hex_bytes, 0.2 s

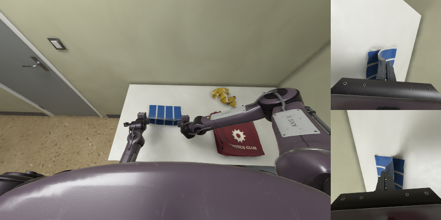R 122 706 363, 0 73 68, -1 68 -73, 2. L -148 704 382, 1 74 67, 1 -67 74, 2. Base. Head 0 57. Camera 1636, 0 84 54, 100 0 0

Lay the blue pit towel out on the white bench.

7FB8CF8087D6805806FFF810732808815800801FF6800800800800800
